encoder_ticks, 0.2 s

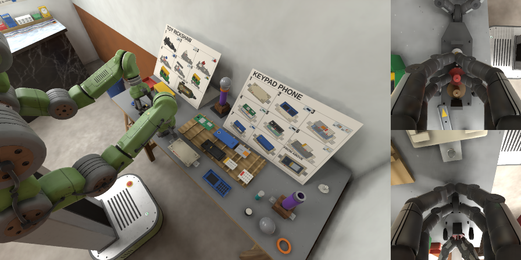R joints -14 -28 71 62 155 123 -25, 439 -31 25, 0 31 -95, -100 1 0, 0, tips 18 -7 146, 18 6 146, -18 11 146, -18 -13 147. L joints 1 -28 68 70 155 137 137, 439 94 54, 1 -43 -91, -100 -1 0, 0, tips 18 4 146, 18 -8 146, -18 -14 147, -18 15 145. Torso joints 684. Base. Camera 255 -529 721, 35 47 -81, 79 -61 -1
1892,1733,2853,2748,3812,3452,1764,0,18,-7,146,18,6,146,-18,11,146,-18,-13,147,2054,1731,2817,2840,3809,3605,3603,0,18,4,146,18,-8,146,-18,-14,147,-18,15,145,684,0,0,2048

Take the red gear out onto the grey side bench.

1890,1733,2852,2747,3810,3450,1765,0,18,-4,145,18,3,144,-18,5,144,-18,-7,145,2054,1730,2820,2840,3806,3609,3602,0,18,1,145,18,-3,144,-18,-9,145,-18,12,145,684,0,0,2048
